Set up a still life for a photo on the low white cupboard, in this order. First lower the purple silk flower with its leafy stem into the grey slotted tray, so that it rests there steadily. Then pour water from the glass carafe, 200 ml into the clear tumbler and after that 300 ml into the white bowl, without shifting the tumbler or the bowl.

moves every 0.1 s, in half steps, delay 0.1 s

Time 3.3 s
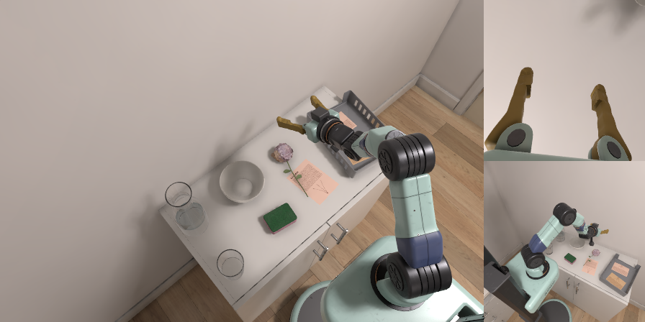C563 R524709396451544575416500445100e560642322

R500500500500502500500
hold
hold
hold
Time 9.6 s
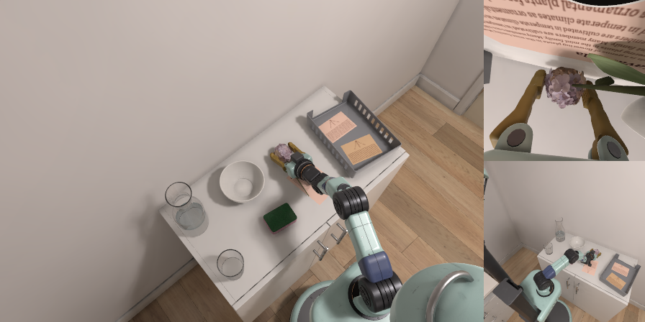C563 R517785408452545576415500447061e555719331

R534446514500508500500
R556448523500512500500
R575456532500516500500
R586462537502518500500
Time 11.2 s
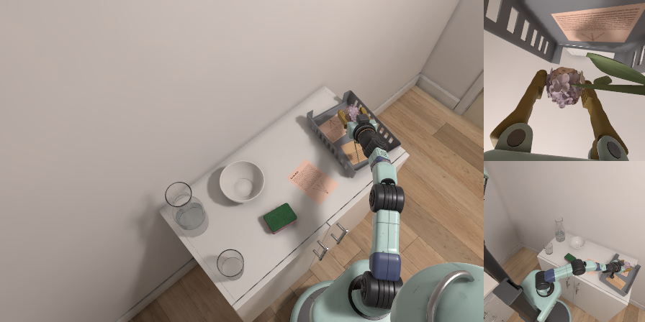C563 R579766433492545589400500491058e577721334

hold
hold
R498500500
hold
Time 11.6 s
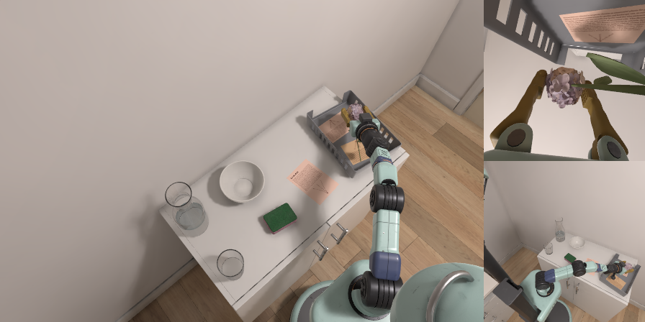C563 R580766434493544589400500492058e577722334

hold
R498510502
R499524504
R497544508
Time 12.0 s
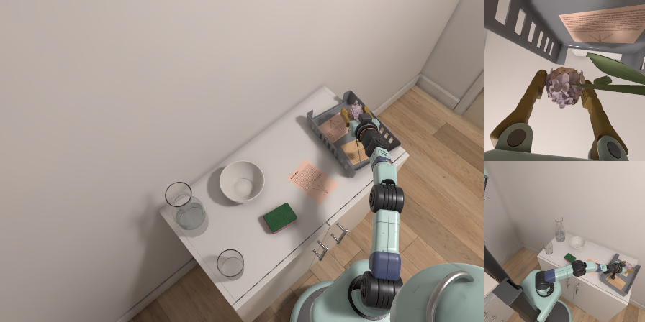C563 R579768434493544589400500492058e577724334

R496558513
R496562513
R497556510
R499544504
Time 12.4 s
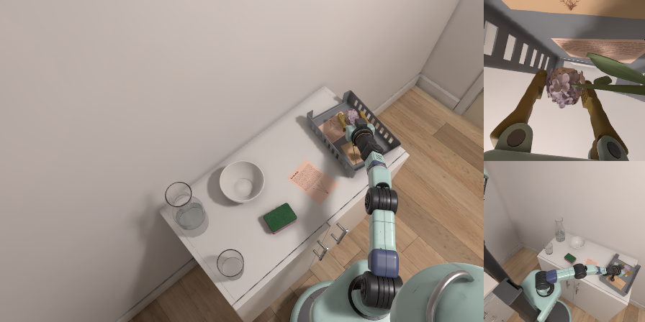C563 R579780436493544590400500492058e576737336

R500532502
R500520500
R500512500
hold
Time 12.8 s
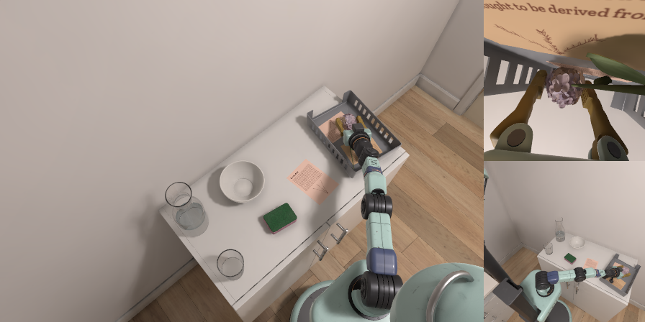C563 R579786437493544590400500493058e576743336

hold
hold
R500500500498500500520
hold
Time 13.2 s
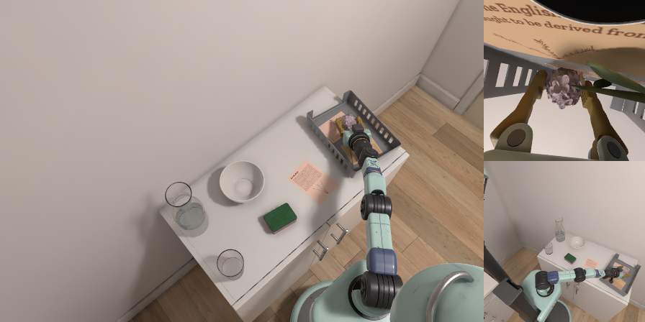C563 R579786436493544589400500493058e576743336

hold
hold
hold
hold
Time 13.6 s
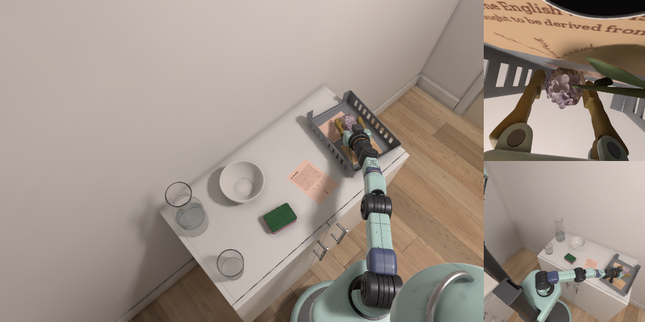C563 R579786436493545589400500493078e576743336

hold
hold
hold
R500494500
R500484498
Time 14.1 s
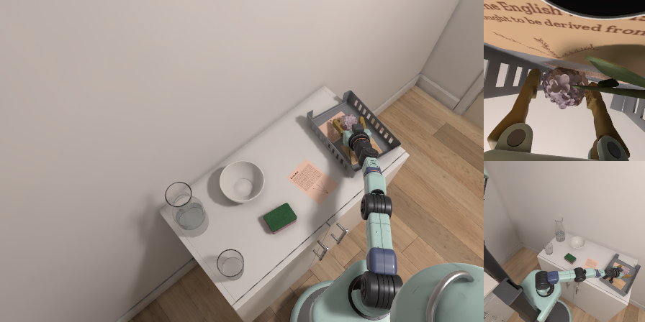C563 R579786436493545589400500493078e576743336

R501468494
R502450486
R501430476
R494424469499496496522
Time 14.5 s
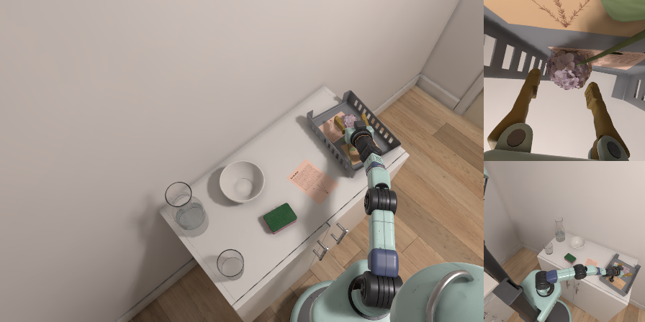C563 R579776434493545589400500493078e576728335

R473432465498488486500
R447452465495480476500
R417478465493468463500
R398498465492460453500
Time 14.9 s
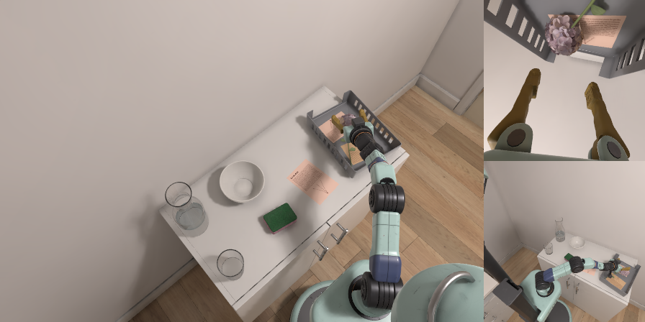C563 R568765426489549587404516478090e572712330

R392506462493456446500
R393508458495454444500
R397508453497452446500
R402508448499450448500
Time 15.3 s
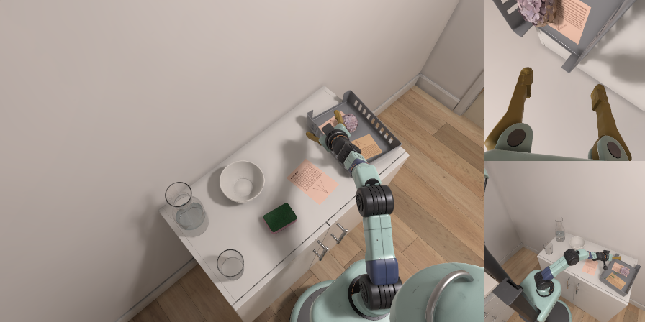C563 R546766418483558580429549449100e563707327

R408506444499450448500
R413508439501450447500
R419508436503450447500
R427508433503448449500
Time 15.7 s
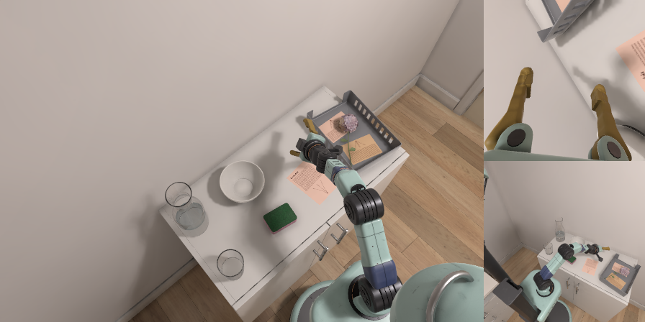C563 R528767406480565574474569432100e555702321

R432508432503448449500
R436508432505448449500
R441506433507448449500
R445502435510448450500
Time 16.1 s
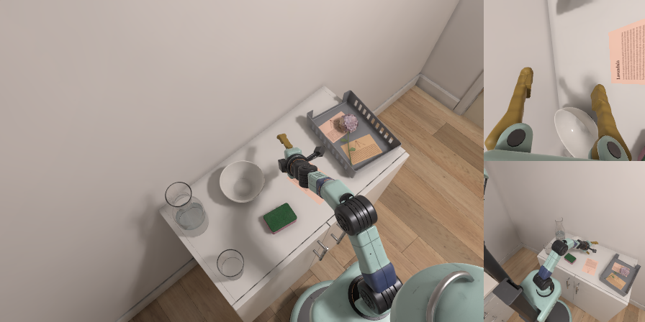C563 R514768391478569569527572436100e549699315

R449498436512448452500
R452492440516448453500
R452486442522448457500
R448482444527448458500
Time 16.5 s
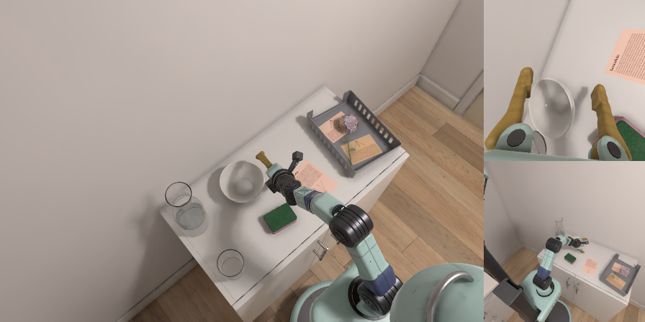C563 R504766378477569569570561463100e546695307

R444476447529448462500
R443472447532448466500
R438468444534446469500
R433464438535446473500
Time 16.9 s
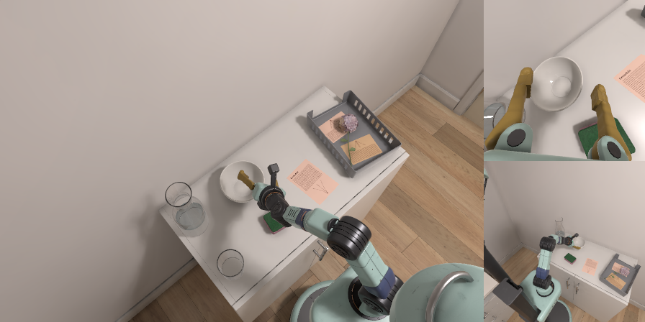C563 R492760366466559573590542507100e543693300

R430462433537444477500
R429462425538442481500
R428462415538442485500
R429462407537442489500
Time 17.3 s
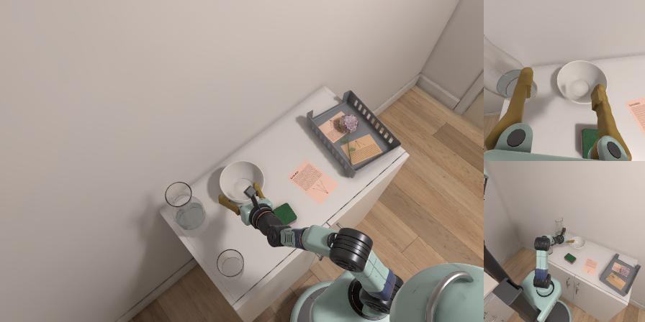C563 R477752350445546570583520553100e544691293

R434464402533444492500
R446470410527452494500
R461480433520464497500
R476488459512476500500
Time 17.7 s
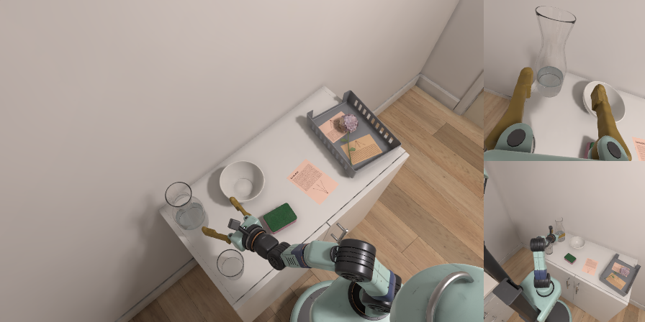C563 R466746332425536556560501580100e545689289

R490494483
hold
hold
hold
R500500500
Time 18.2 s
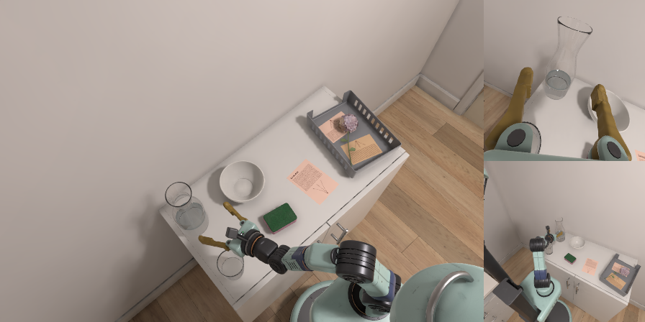C563 R464745330422534553556500583100e545689289

R496500503
R489500508502500502500
R476500517505500505500
R460500530505500509500
R446498537508500513500
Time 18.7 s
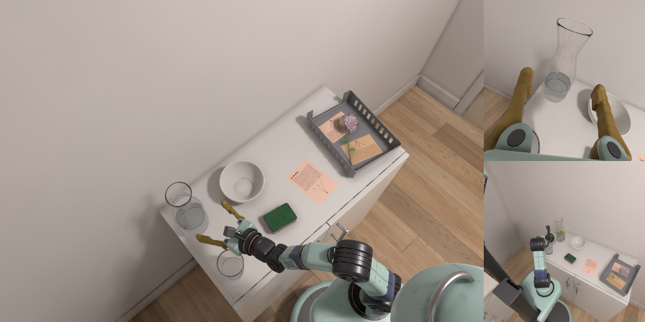C563 R460745332422531554556500583100e540692291

R441498540508500513500
R441498540507500509500
R446498537505500505500
R452500533503500504500
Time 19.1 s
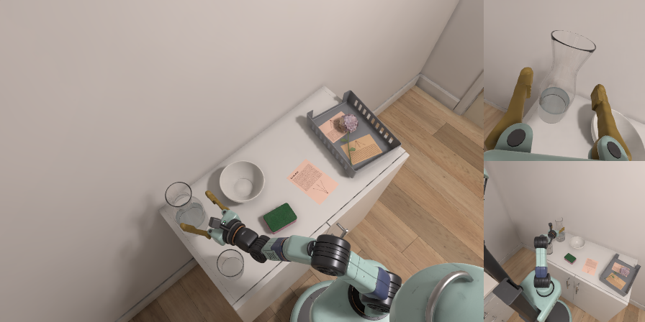C563 R448745341420522555557500582100e531700295

R457498528
R467498525
R476500517
R485500510
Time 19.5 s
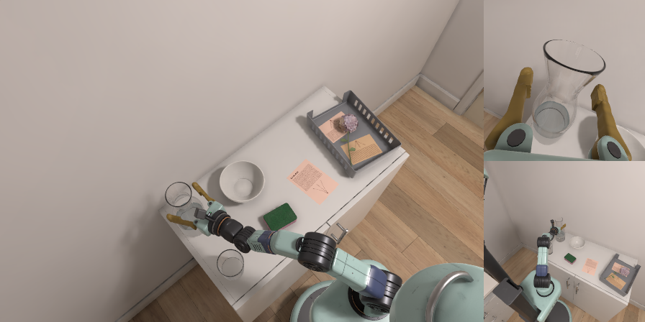C563 R439745347419521555557500582100e527706298

hold
hold
R500498500500500500460
R500498500500500500460
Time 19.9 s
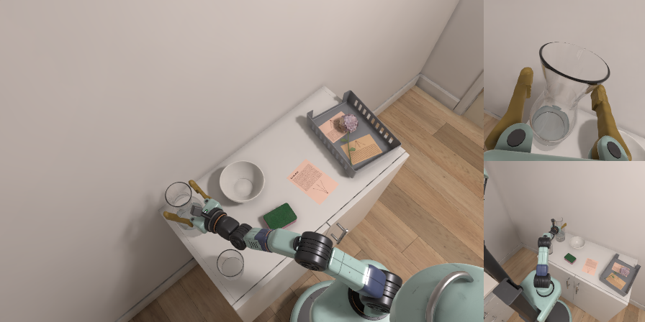C563 R438745347419521555557500582100e527707298

R500500500500500500460
R500500500500500500460
R500500500500500500460
R502500500500500500460
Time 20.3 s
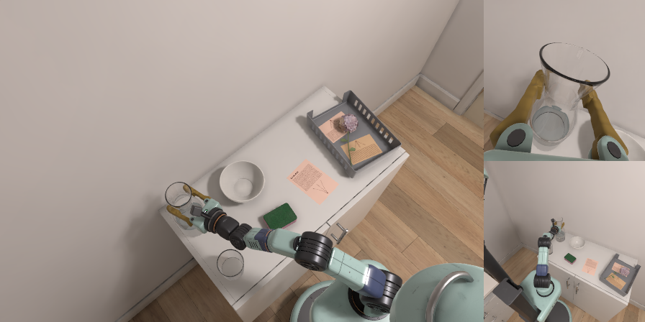C563 R438745347419521555557500582060e527707298

R502500500500500500460
R500500500500500500490
R500500502500500500490
R502500502500500502490
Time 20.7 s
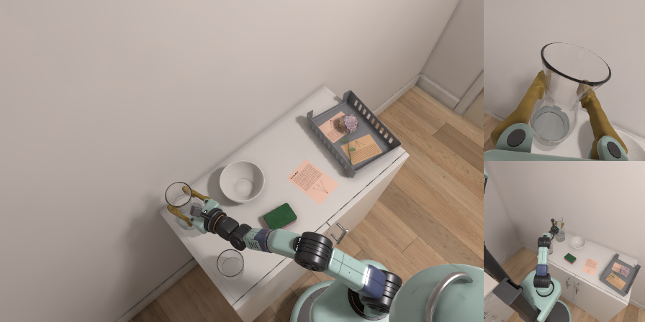C563 R438745347419521555557500582053e527707298

hold
hold
hold
hold
